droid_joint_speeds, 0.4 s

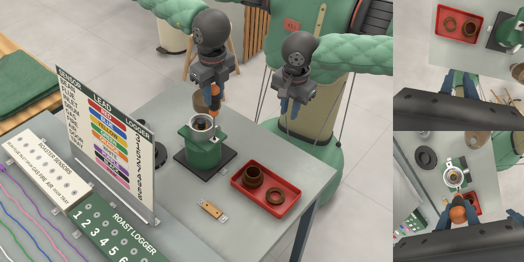R joints 116 32 -97 106 113 -91 1, 693 -33 298, 0 0 -100, -95 31 0, 29. L joints 121 47 -106 128 -69 83 68, 568 135 222, 0 0 -100, -17 -99 0, 22. Torso joints 513. Camera 1343 394 989, -55 -42 -72, -56 83 -5

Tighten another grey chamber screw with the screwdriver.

[0.19, -0.02, -0.24, 0.00, 0.11, 0.17, 2.02, 0.79, 0.00, 0.00, 0.00, 0.00, 0.00, 0.00, 0.00, 0.80, 0.000]
